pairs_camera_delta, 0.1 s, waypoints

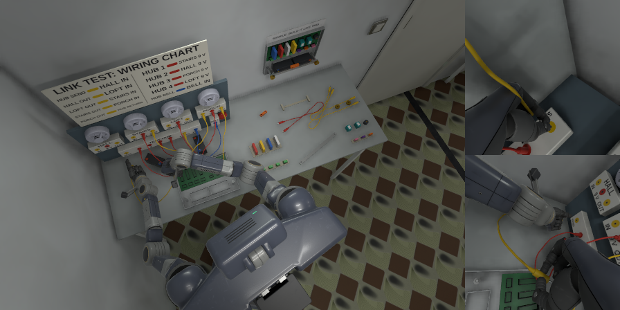R -268 96 1376, 20 38 90, -96 -9 25, 0, tips 18 35 106, 19 55 108, 6 45 63, -10 43 56, -22 42 50. L -535 38 1485, -50 -85 19, 26 -35 -90, 0, tips 13 -42 125, 18 -51 125, 7 -44 63, -10 -43 57, -22 -41 52. Base. Camera 1474, -3 -36 -93

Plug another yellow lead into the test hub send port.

R: position x=+0 y=+0 z=+0 rotation rx=+0.0 ry=-0.1 rz=+0.4 grip=+1 thumb thumb_x=+0 thumb_y=+11 thumb_z=-4 index index_x=+4 index_y=-15 index_z=-12 middle middle_x=+0 middle_y=+0 middle_z=+1 ring ring_x=+0 ring_y=+0 ring_z=+0 little little_x=+1 little_y=+0 little_z=+1 | L: position x=+6 y=+16 z=-16 rotation rx=-0.4 ry=+0.2 rz=+0.6 thumb thumb_x=+3 thumb_y=-11 thumb_z=-3 index index_x=+1 index_y=+11 index_z=-4 middle middle_x=+0 middle_y=+0 middle_z=+0 ring ring_x=+0 ring_y=+0 ring_z=+1 little little_x=+0 little_y=+0 little_z=+0 | base forward=+0 left=+0 turn_left=+0.0
